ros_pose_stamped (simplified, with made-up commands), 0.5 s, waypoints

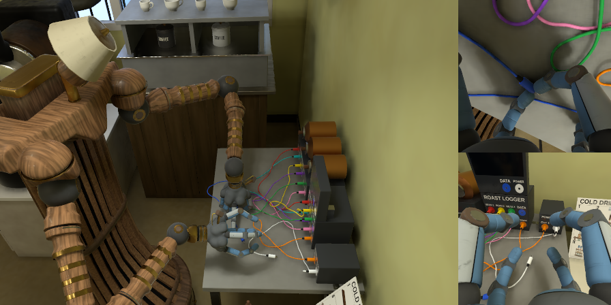R 677 -19 197, 89 42 -18, 19 -69 -69, 76, tips 0 -48 179, 48 0 179, 0 48 179, -48 0 179. L 525 219 3, 0 0 -100, 98 21 0, 6, tips 0 12 161, 141 0 162, 0 -14 161, -139 0 163. Base. Camera 915 -870 1328, -27 72 -64, 95 31 -5
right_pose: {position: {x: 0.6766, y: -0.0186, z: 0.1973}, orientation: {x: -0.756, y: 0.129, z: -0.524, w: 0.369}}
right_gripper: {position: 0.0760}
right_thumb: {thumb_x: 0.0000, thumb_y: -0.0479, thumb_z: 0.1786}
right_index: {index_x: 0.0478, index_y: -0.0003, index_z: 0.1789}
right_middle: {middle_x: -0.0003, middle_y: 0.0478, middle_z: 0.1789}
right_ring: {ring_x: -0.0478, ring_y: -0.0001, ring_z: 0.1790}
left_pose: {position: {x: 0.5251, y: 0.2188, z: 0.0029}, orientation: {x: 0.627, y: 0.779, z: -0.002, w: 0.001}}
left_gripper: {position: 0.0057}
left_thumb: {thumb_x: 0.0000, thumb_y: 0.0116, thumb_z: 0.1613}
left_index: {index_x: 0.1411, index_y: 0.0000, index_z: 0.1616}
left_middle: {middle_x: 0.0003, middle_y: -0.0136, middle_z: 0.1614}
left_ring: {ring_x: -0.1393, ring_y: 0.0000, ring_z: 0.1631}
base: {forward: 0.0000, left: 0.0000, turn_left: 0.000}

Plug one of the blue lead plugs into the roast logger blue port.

right_pose: {position: {x: 0.6764, y: -0.0187, z: 0.1975}, orientation: {x: -0.756, y: 0.129, z: -0.525, w: 0.369}}
right_gripper: {position: 0.0768}
right_thumb: {thumb_x: 0.0000, thumb_y: -0.0482, thumb_z: 0.1789}
right_index: {index_x: 0.0481, index_y: -0.0003, index_z: 0.1790}
right_middle: {middle_x: -0.0003, middle_y: 0.0481, middle_z: 0.1790}
right_ring: {ring_x: -0.0489, ring_y: 0.0002, ring_z: 0.1792}
left_pose: {position: {x: 0.5253, y: 0.2183, z: 0.0078}, orientation: {x: 0.626, y: 0.780, z: -0.002, w: 0.000}}
left_gripper: {position: 0.0000}
left_thumb: {thumb_x: 0.0000, thumb_y: -0.0104, thumb_z: 0.1403}
left_index: {index_x: 0.1278, index_y: 0.0000, index_z: 0.1704}
left_middle: {middle_x: 0.0003, middle_y: 0.0204, middle_z: 0.1265}
left_ring: {ring_x: -0.1254, ring_y: 0.0000, ring_z: 0.1725}
base: {forward: 0.0000, left: 0.0000, turn_left: -0.001}
